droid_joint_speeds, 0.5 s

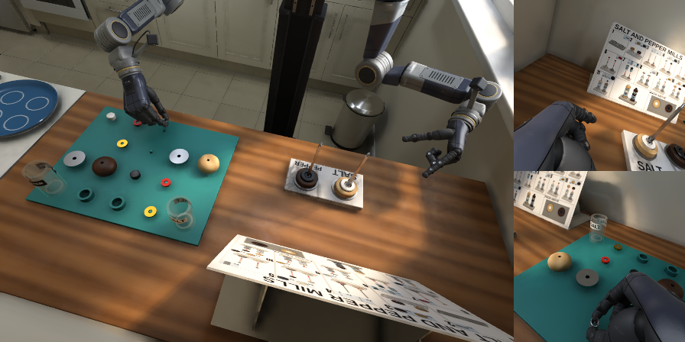R joints 90 48 -87 88 85 -63 -17, 446 -301 910, -12 45 -88, 97 25 0, 3, tips 15 33 125, 16 58 126, 7 44 70, -10 41 62, -21 40 56. L joints 79 15 -18 84 71 -93 -12, 403 389 951, 30 -81 -50, -94 -34 0, 72, tips 15 12 123, 15 -106 124, 6 -44 74, -10 -40 66, -22 -39 59. Torso joints 652. Base. Camera 928 48 1463, -57 -8 -82, -24 97 7

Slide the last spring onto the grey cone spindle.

[-0.24, -0.02, -0.08, 0.68, -0.82, 0.14, 1.40, 1.00, 0.001, 0.003, -0.001, 0.000, 0.000, 0.000, 0.000, 0.000, -0.002, 0.000, 0.000, 0.000, 0.000, 0.000, 0.000, 0.00, 0.00, 0.00, 0.00, 0.00, 0.00, 0.00, 0.25, 0.000, 0.000, 0.000, 0.000, 0.000, 0.000, 0.000, 0.000, 0.000, 0.000, 0.000, 0.000, 0.000, 0.000, 0.000, 0.000, 0.000, 0.000, 0.000]
